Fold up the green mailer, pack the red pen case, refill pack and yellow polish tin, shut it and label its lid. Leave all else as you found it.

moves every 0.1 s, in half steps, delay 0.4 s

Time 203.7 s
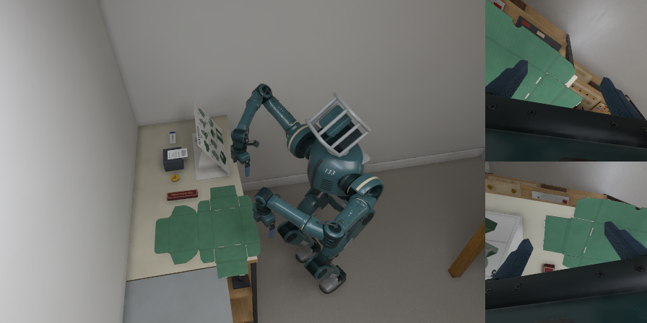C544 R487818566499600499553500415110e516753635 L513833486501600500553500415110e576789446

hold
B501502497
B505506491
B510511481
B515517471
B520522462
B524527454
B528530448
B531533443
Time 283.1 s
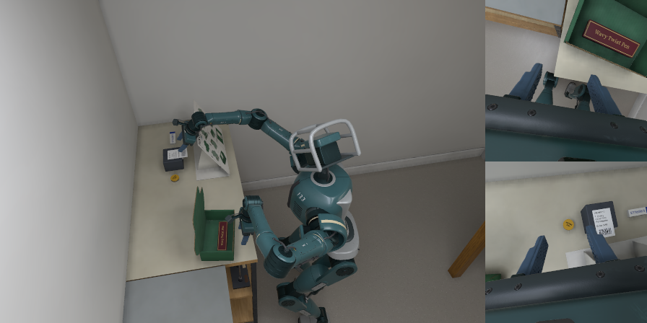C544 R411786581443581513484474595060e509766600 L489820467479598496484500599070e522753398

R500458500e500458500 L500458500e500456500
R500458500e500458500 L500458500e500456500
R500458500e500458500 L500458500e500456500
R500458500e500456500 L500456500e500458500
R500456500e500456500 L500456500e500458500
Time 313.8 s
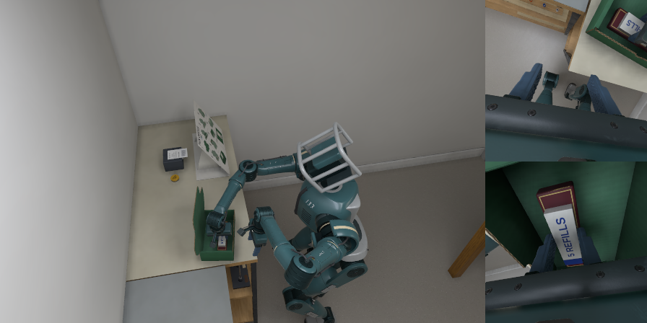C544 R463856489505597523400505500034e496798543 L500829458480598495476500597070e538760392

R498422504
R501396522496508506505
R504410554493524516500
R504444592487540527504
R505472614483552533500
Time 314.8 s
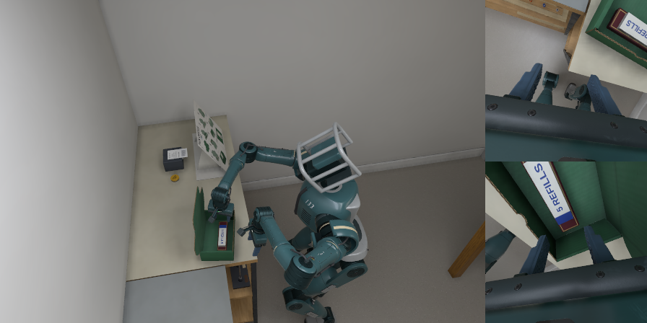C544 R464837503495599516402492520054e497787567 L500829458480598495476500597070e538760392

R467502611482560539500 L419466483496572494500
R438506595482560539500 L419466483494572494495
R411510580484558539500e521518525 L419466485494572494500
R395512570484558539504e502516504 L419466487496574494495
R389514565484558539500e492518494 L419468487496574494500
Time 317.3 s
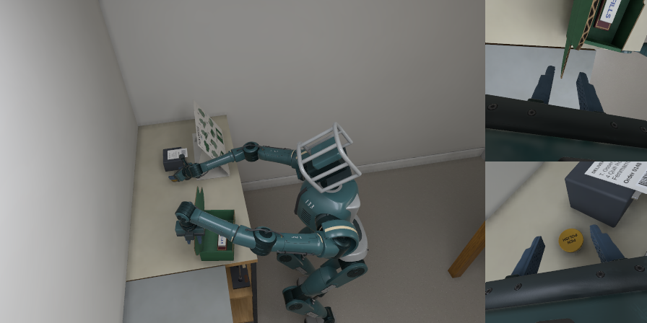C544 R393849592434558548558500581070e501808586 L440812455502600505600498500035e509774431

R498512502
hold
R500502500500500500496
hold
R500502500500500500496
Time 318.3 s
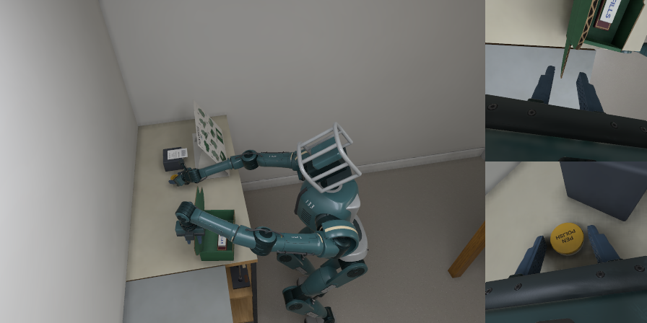C544 R390862594433558547558500581063e499815578 L441812455502600505600498500035e509774431

R500502502500500500496
hold
R500502502500500500496
hold
R500502500500500498496
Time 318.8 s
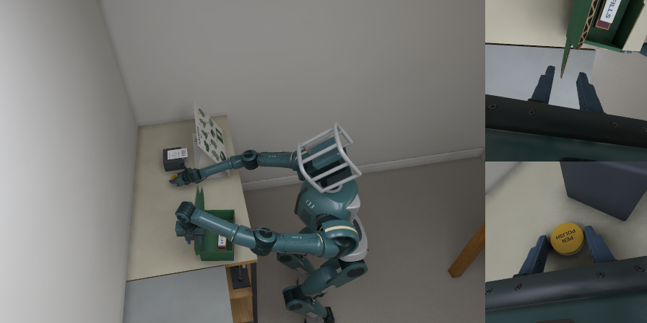C544 R390861594433557548558500581056e499815578 L441812455502600505600498500035e509774431

hold
hold
R500502502
R500502502500500500500
hold
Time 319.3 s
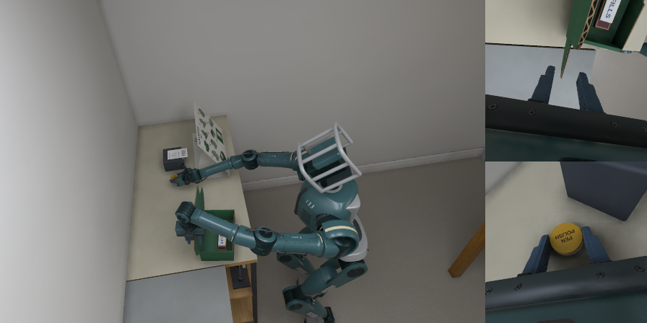C544 R390861594433557548558500582048e499815578 L441812455502600505600498500035e509774431

hold
R516464489
R533426477
R551406464498498498500e525442579
R570420449498492496500e531446577
R588436438498488494500
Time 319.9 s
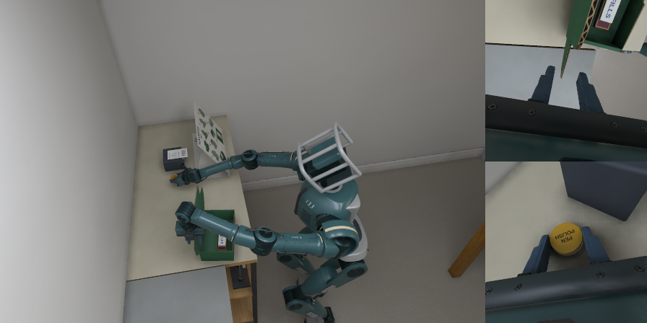C544 R390861594433557548558500581048e499815578 L440812455502600505600498500035e509774431

R599450430498484492500
R605464426496482490500
R609478423498482490500
R611486425498484490500
R611490423498484490500
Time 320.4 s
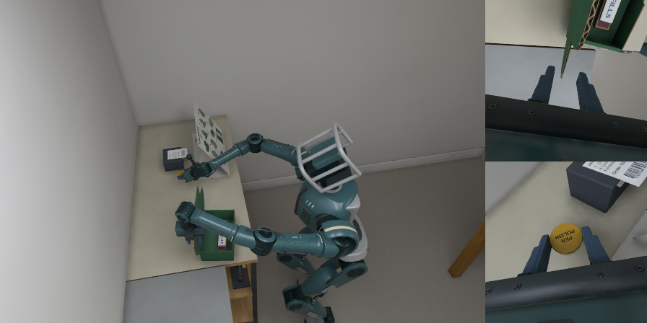C544 R407842582432560543553499585048e506803597 L440812455502600505600498500035e509774431

R611490423496482490500e515488515
R611490423496482490500e510486512
R611490423496482490500e502484500
R609490419498482490500
R588494408498482490500
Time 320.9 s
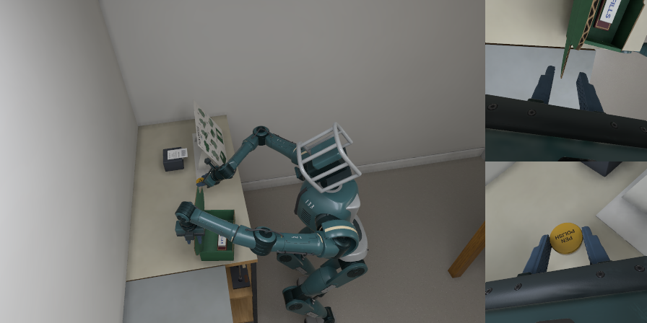C544 R435838563431566531539497592048e514800608 L440812455502600505600498500035e509774431

R548498390498482490500
R509504376498482490500
R485508369496480490500e442496404
R473508367496480492500
R469506369496482492500
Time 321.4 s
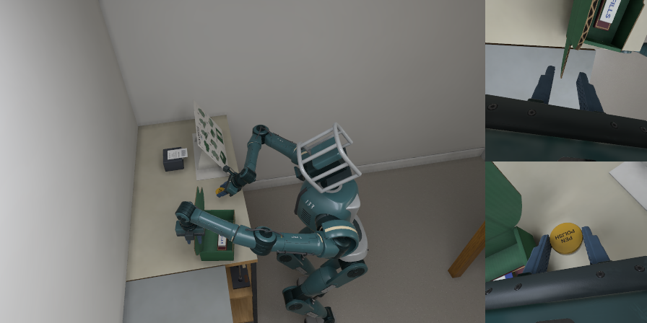C544 R459836544433571519525498597048e513797607 L441812455502600505600498500035e509775431

R469514373496482492500
R467530385496484492500
R464558413498488496500
R464590455498494498500
R471602487
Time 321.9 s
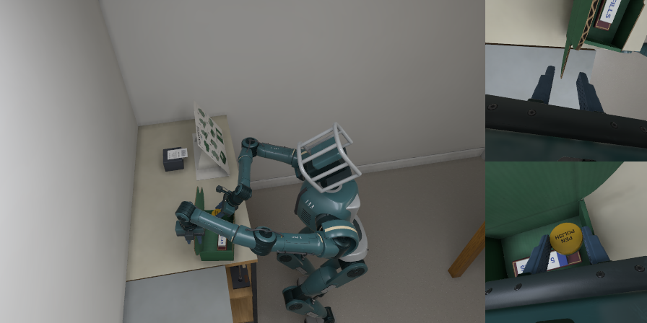C544 R455838508438578506507499600048e499797582 L440812455502600505600498500035e509774431

R484586501
R494554502e502520500
R500524502
hold
hold
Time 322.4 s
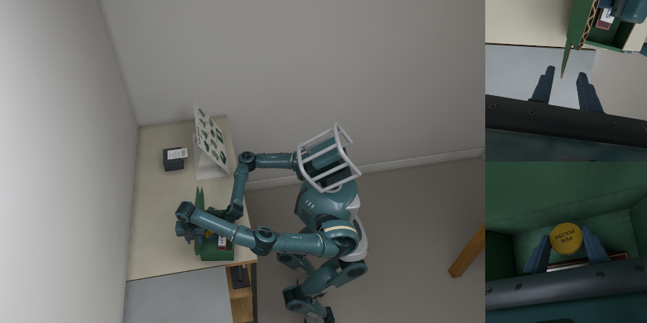C544 R448854493440580500501500600048e496806566 L440812455502600505600498500035e509774431

hold
R498502502500500500513
hold
hold
hold
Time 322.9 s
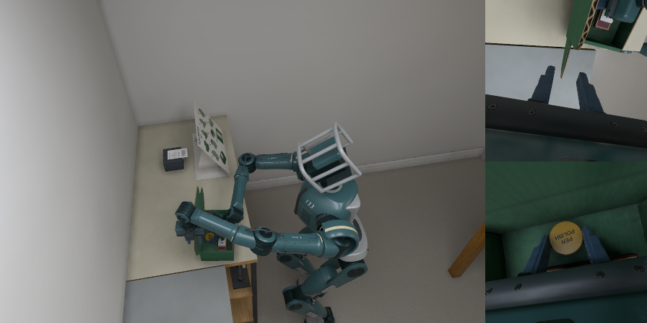C544 R447861493440580500500500600048e496809566 L440812455502600505600498500035e509774431

R508478502500500500496
R526432507
R539396514502498498497
R541390526504492496500
R534402541510478492497
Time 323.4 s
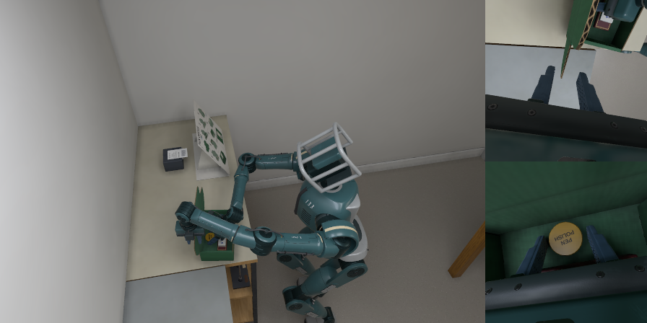C544 R447861494440580500500500600061e496809566 L440812455502600505600498500035e509774431

R524418555519458483500
R517432565527442475497
R513438572531436473500
R513442574531436473497
R511442576529436473500
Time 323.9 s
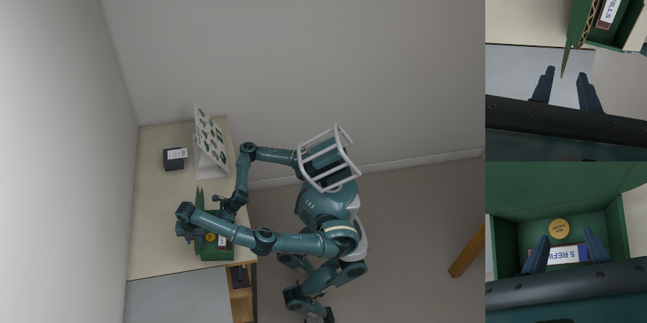C544 R456837500443582497489496599051e497798574 L440812455502600505600498500035e509774431

R505444572529434473497
R495450564529434473500
R474458553523432473496
R446466538513430473500
R427476525503434476497
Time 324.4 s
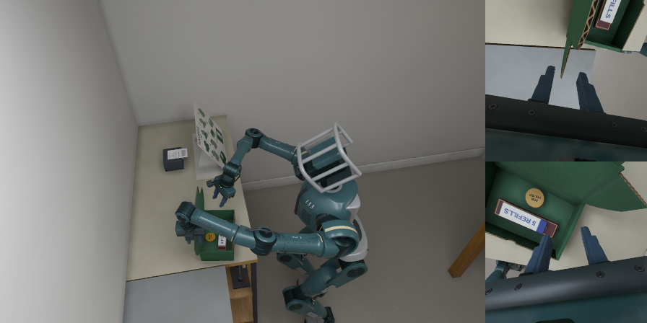C544 R459823517465593495440482578045e503788589 L440812455502600505600498500035e509774431

R426486513501444478500
R432490507501454482500
R442492504499462486500
R464496503500476492500
hold
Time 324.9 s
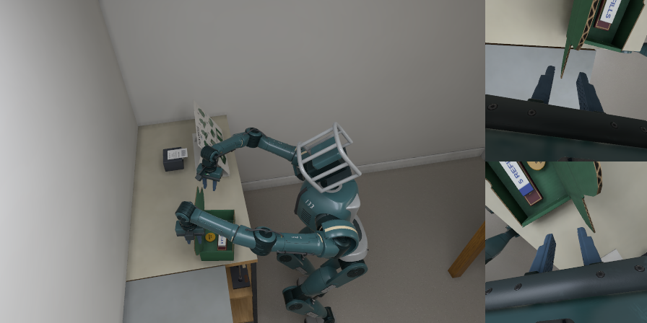C544 R448812530493600495403494523035e502783585 L440812455502600505600498500035e509774431

hold
hold
hold
R502518498500500502496 L498518500500500500496
R504536498500500502491 L496534502500500500491
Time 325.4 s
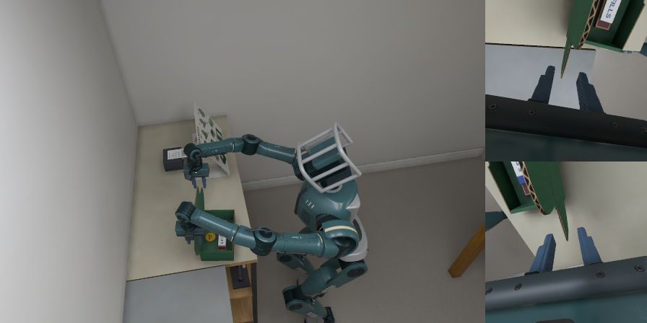C544 R439811531503600494400503500035e498781570 L440812455502600505600498500035e509774431

R504544498 L494544500500500502500
R504540498500502500474 L494540500500502502474
R504526498 L498526500
hold
hold
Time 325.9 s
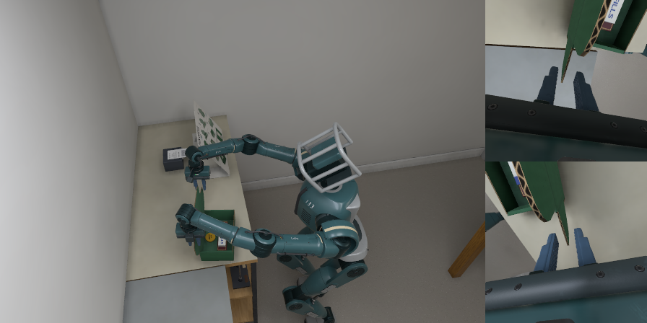C544 R439815530502600495400502500026e498783572 L440817455502600505600498500026e509776430

R500498500500502500500 L500500500500496500500
R506498500500522502500 L506500502500478500500
R516498497500542502500 L514500503500458502500
R520498495500554500500 L518500505500446502500
R520500491500554500500 L518500505500444502500e515482471
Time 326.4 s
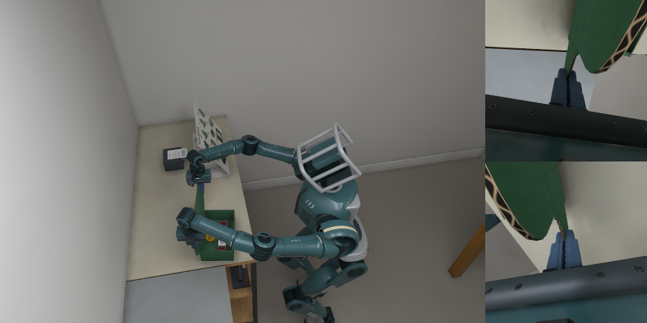C544 R440820530502600495400502501002e498786574 L440821455502600505600498499002e509778428

R520500491500556500500 L518500507500444502500
R522500489500556502500 L520500509500444504500
R519500487500556502500 L520500511502444504500
R519500487500554504500 L518500511502444506500
R519502487498554504500 L519500513502444506500
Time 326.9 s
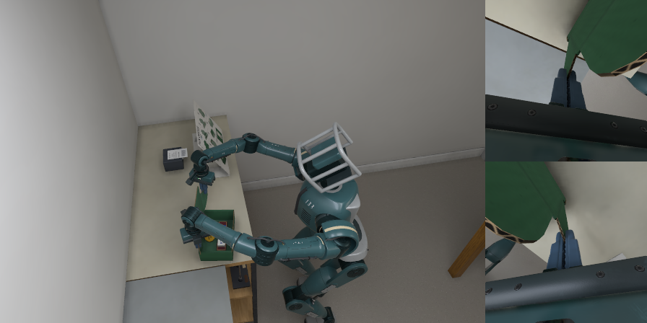C544 R443820530499600495406500535002e499786578 L443821456499600505594499533002e511776422

R519502487498556506500 L519502515502446508500
R519504485496556508500 L519502515504446510500
R519504483496554508500e506492512 L519504515504446512500
R519506483494554510500 L519504515507446514500
R521508483495554514500 L519506515509446516500
